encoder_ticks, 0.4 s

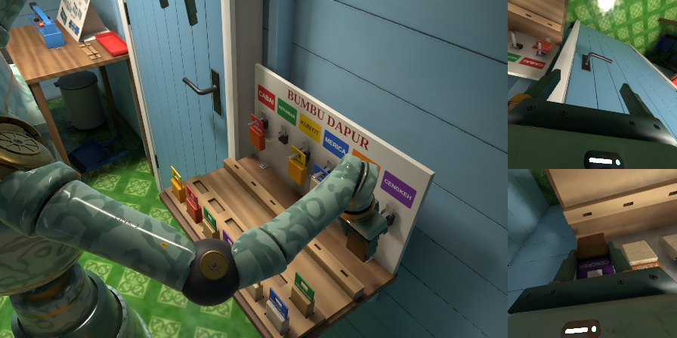R joints 59 50 -43 68 89 -95 36, 588 -462 132, 30 -1 -95, 0 100 -1, 55. L joints 131 25 -103 79 150 -122 102, 522 164 445, 18 14 -97, -16 98 11, 110. Torso joints 381. Base. Camera 98 -777 780, 44 63 -64, 82 -57 0
2717,2622,1553,2824,3059,970,2455,55,3540,2328,870,2951,3757,659,3207,110,381,0,0,2048

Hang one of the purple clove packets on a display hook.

2767,2556,1550,2702,3029,983,2388,47,3541,2328,870,2951,3758,659,3208,110,381,0,0,2048
